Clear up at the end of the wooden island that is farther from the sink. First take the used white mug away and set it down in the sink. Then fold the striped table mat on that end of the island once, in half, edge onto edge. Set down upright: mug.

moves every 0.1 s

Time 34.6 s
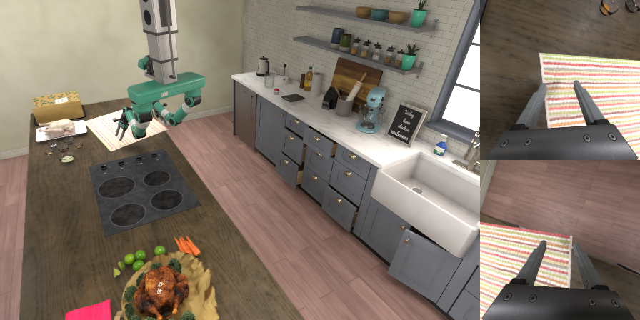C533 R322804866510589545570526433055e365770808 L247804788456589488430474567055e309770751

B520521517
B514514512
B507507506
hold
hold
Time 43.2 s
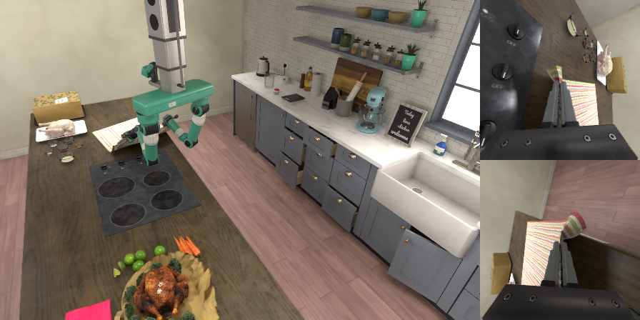C533 R343789821474559576548577457003e403786752 L270789741422559519452424544003e345786688

B533497500
B542496500
B550494501
B556494501
B561494501
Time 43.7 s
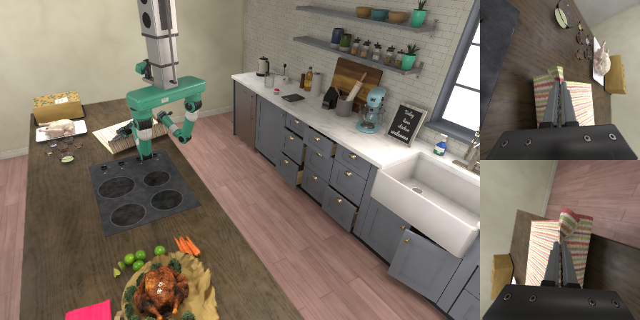C533 R327789839474559576548577457003e387786770 L254789759422559519452424543003e329786706

B565493500
B568493500
B568493501
B567493501
B564493501
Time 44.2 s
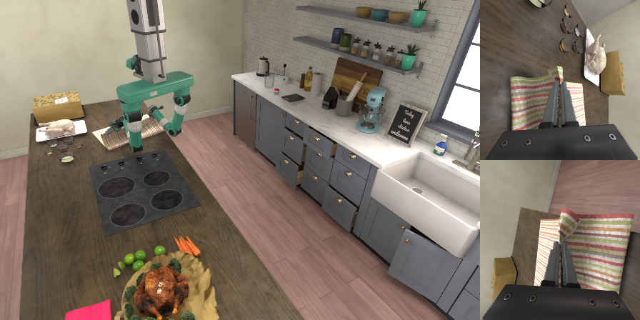C533 R304789863474559576548577457003e362786797 L231789783422559519452424543003e305786733

B561493500
B555494500
B548495501
B541496501
B532497500
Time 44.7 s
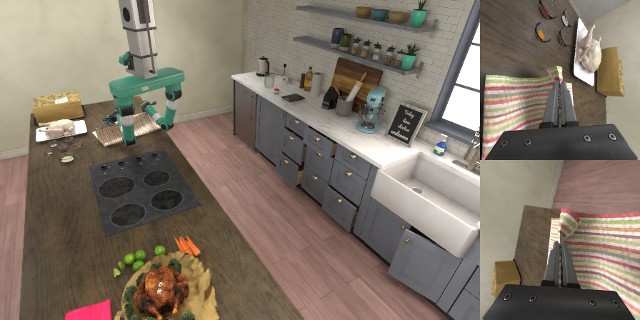C533 R283789888474559576548577457003e343786819 L210789807422559518452424543003e286786755

B522498500
B512499500
hold
hold
hold
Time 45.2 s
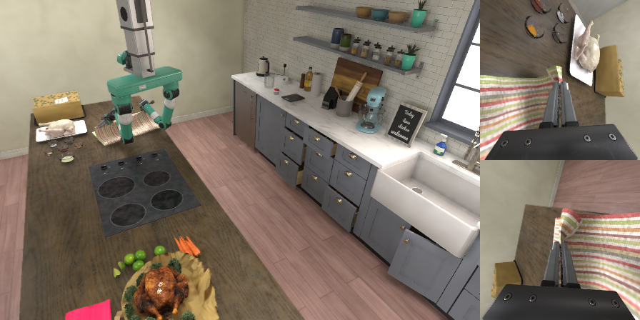C533 R279789892474559576548576457003e339786823 L206789812422560518452424543003e281786759

hold
hold
hold
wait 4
R497507506498500497500 L498507505498500497500
R494515512495500494500 L495515511495500494500
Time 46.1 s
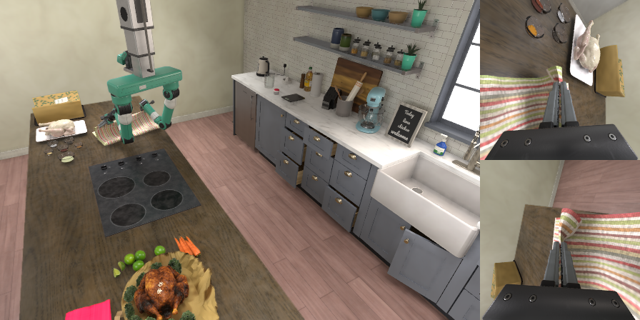C533 R278790892474560576549576457003e338786823 L206790812422560518451424544003e281786760

R490524520491500491500 L491525518491500491500
R487530523489500489500 L489531522489500489500
R486534526488501488500 L489535524487500487500
R486534526488501487500 L489535524487500486500
R486530525489500489500 L488530523489501488500
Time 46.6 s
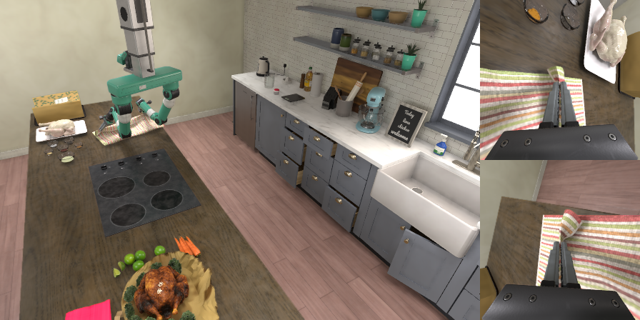C533 R273802901485573567559561447003e328779833 L201802820432573508441440554003e273779772

R487525522491500490500 L488525520492501490500
R486520518493500493500 L488519517494501493500
R485515517495500495500 L486515515495500495500
R484512516496500496500 L485512515496500496500
R484511516496500497500 L485511515497500496500
